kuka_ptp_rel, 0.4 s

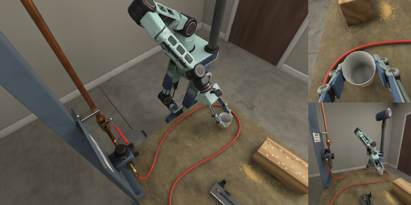R joints -3 52 61 130 31 -12 -91, 200 493 69, -12 70 -70, 99 17 0, 57. Torso joints 412. Camera 705 689 851, -30 -52 -80, -80 60 -9

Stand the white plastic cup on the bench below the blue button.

PTP_REL {A1 5.78, A2 -3.31, A3 0.01, A4 -0.33, A5 2.33, A6 -3.77, A7 6.19}
GRIP(52.1)
